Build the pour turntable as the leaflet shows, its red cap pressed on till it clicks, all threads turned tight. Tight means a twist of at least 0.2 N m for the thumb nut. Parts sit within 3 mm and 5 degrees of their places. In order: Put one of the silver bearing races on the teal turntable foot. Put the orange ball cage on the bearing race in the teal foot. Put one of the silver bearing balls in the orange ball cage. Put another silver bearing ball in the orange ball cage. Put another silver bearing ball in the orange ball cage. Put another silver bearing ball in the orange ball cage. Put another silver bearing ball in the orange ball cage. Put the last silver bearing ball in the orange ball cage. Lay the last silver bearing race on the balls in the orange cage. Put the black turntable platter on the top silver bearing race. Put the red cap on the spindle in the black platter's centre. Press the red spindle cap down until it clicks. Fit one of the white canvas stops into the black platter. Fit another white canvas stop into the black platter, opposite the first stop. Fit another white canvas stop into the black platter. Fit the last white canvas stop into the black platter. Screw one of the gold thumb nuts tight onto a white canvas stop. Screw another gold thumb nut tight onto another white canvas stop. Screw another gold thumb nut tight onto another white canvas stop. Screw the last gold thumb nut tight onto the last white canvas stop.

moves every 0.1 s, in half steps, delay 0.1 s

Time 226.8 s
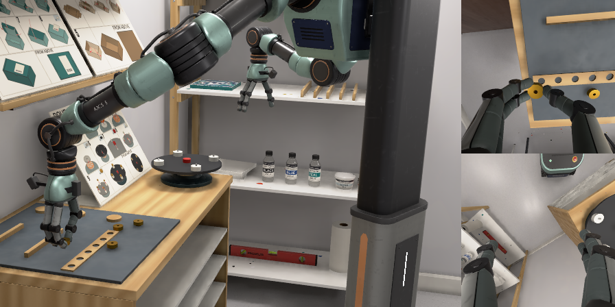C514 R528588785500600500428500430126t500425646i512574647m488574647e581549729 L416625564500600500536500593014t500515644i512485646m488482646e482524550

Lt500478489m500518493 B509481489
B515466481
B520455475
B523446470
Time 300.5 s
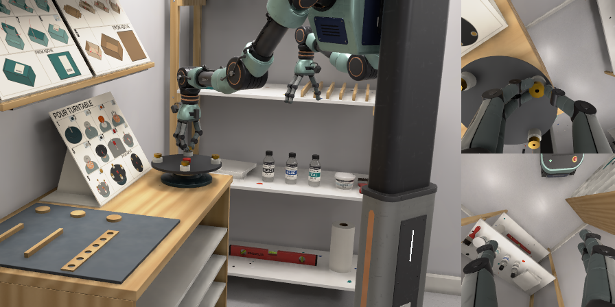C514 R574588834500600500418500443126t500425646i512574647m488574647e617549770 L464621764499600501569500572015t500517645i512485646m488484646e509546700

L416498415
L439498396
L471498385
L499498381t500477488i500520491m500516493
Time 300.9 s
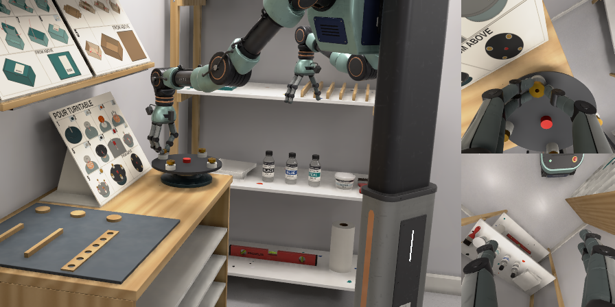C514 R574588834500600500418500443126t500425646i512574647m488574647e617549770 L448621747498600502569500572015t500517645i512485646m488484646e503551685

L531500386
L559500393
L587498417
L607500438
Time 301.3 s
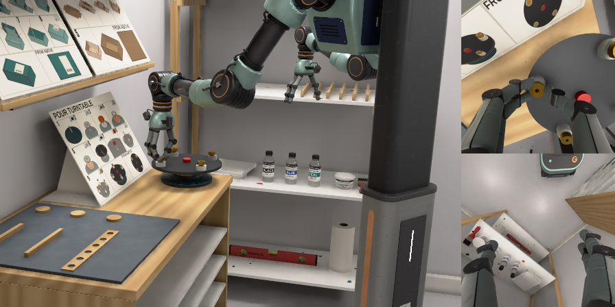C514 R574588834500600500418500443126t500425646i512574647m488574647e617549770 L455621724498600502569500572015t500517645i512485646m488484646e510560659

L618500470
L624500500
L618500533
L606500561
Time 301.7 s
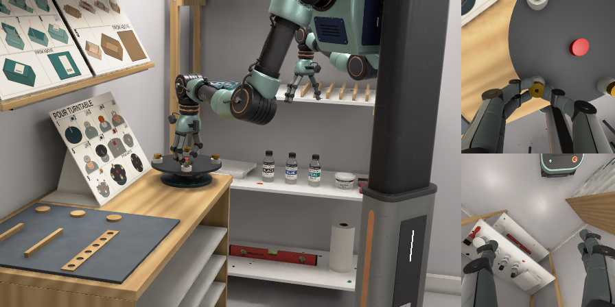C514 R574588834500600500418500443126t500425646i512574647m488574647e617549770 L478621719498600502569500572015t500516645i512485646m488484646e527567654

L585498588
L560498606
L529498615
L497500617
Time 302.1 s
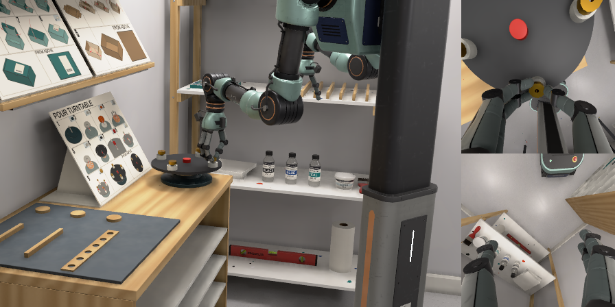C514 R574588834500600500418500443126t500425646i512574647m488574647e617549770 L494621738498600501569500572015t500517645i512485646m488484646e540567674

L465500609
L439498598
L415498572
L396498552
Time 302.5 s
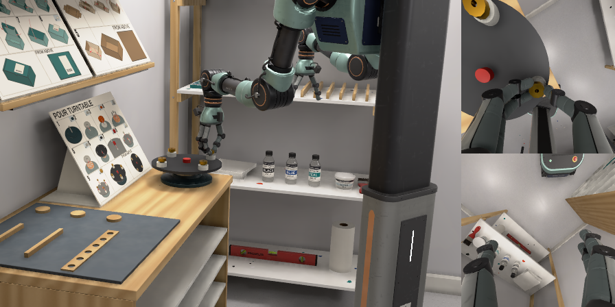C514 R574588834500600500418500443126t500425646i512574647m488574647e617549770 L485621760498600501569501572015t500516645i512485646m488484646e526557694

L386498518
L381496492
L390498458
L399498430
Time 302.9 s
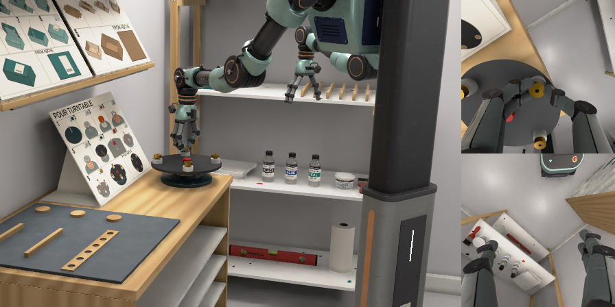C514 R574588834500600500418500443126t500425646i512574647m488574647e617549770 L462621763499600501569500572015t500517645i512485646m488484646e508545699

L427498407
L452498390
L483498380
L512498383
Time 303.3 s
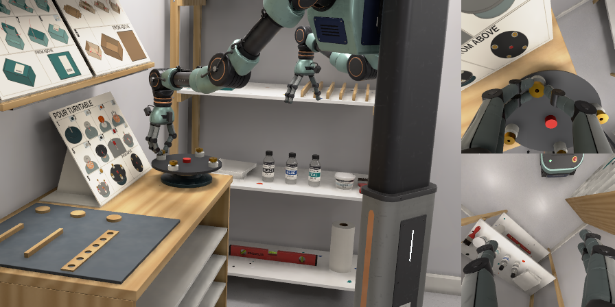C514 R574588834500600500418500443126t500425646i512574647m488574647e617549770 L447621744498600502569500572015t500517645i512485646m488484646e503552682

L544500389
L570498402
L594498426
L611500450
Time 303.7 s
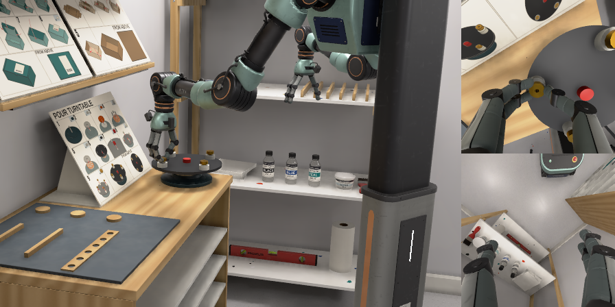C514 R574588834500600500418500443126t500425646i512574647m488574647e617549770 L457621722498600502569500572015t500517645i512485646m488484646e511561657

L620500483
L621500512
L610500545
L600500571
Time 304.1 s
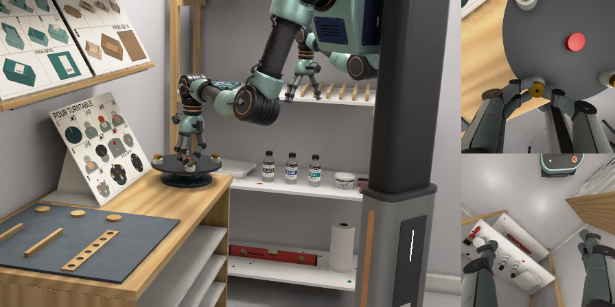C514 R574588834500600500418500443126t500425646i512574647m488574647e617549770 L480622720498600502569500572015t500517645i512485646m488484646e529567655

L575498596
L548500610
L514500616
L486498617
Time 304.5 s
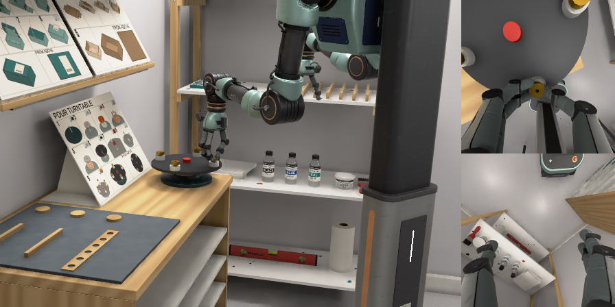C514 R574588834500600500418500443126t500425646i512574647m488574647e617549770 L494622740498600501569500572015t500517645i512485646m488484646e540566676

L453498605
L428498590
L405498565
L392498540
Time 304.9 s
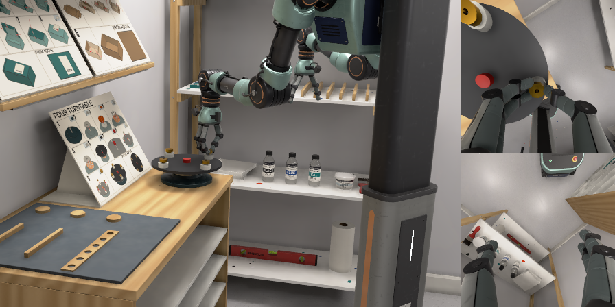C514 R574588834500600500418500443126t500425646i512574647m488574647e617549770 L483622761498600501569501572015t500517645i512485646m488484646e524556695

L386498507
L383498477
L395498446
L408498419
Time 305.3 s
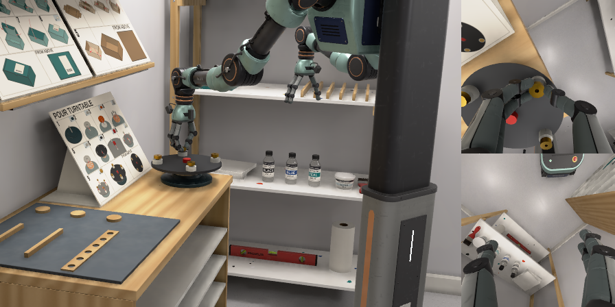C514 R574588834500600500418500443126t500425646i512574647m488574647e617549770 L459622762498600501569500572015t500517645i512485646m488484646e507545699

L437498399
L464498385
L495498380
L523498383
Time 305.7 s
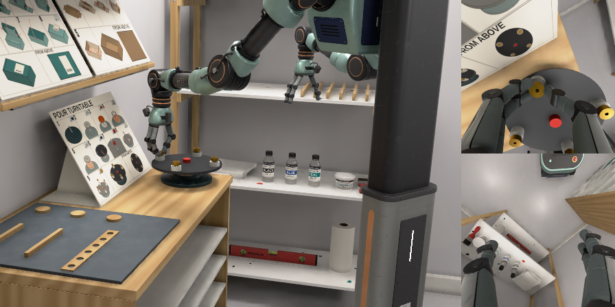C514 R574588834500600500418500443126t500425646i512574647m488574647e617549770 L447622741498600502569500572015t500517645i512485646m488484646e503553680

L556500396
L581500408
L602500435
L617500461
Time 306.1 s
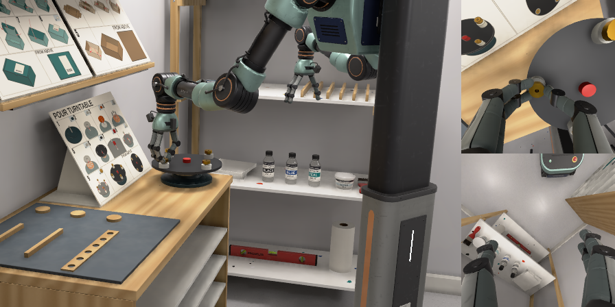C514 R574588834500600500418500443126t500425646i512574647m488574647e617549770 L459622721498600502569500572015t500517645i512485646m488484646e512562656

L620498498
L621500524
L586498531
L541498517
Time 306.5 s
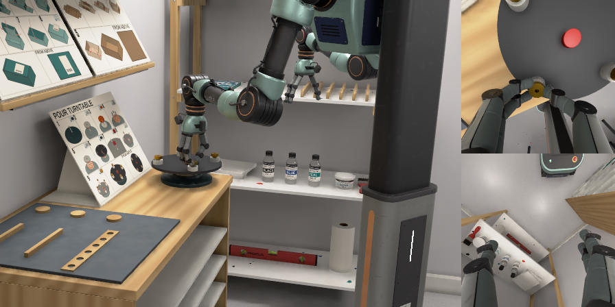C514 R574588834500600500418500443126t500425646i512574647m488574647e617549770 L482622721498600502569500572015t500517645i512485646m488484646e530567655

hold
hold
hold
hold
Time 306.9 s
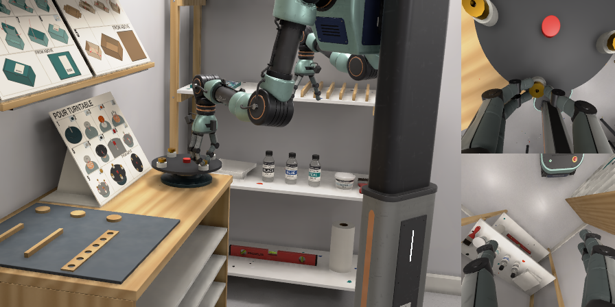C514 R574588834500600500418500443126t500425646i512574647m488574647e617549770 L484622722498600502569500572015t500517645i512485646m488484646e530568655

hold
L534500537
L561500576
L558498609
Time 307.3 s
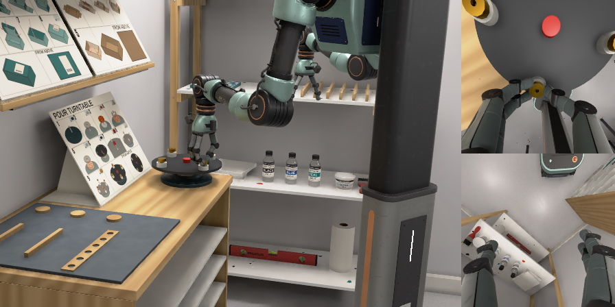C514 R574588834500600500418500443126t500425646i512574647m488574647e617549770 L488622726499600502569500572015t500516645i512485645m488484646e537568663

L530498621
L494498622
L464500614
L433498595
